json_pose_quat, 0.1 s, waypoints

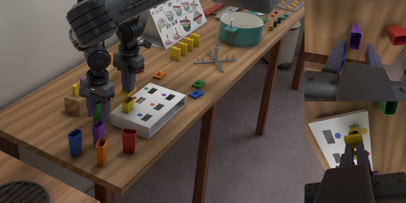R 340 145 147, 0 0 -100, 100 -5 0, 12. L 350 311 121, 0 0 -100, -100 5 0, 44. Base. Camera -379 1350 969, 39 -75 -53, -88 -48 4
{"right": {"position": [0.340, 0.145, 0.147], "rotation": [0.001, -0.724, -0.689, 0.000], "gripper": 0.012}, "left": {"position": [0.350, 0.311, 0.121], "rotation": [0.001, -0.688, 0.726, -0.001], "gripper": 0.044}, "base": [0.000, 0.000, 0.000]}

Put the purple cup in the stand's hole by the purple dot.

{"right": {"position": [0.338, 0.143, 0.127], "rotation": [-0.006, -0.724, -0.689, -0.032], "gripper": 0.000}, "left": {"position": [0.350, 0.311, 0.090]}}
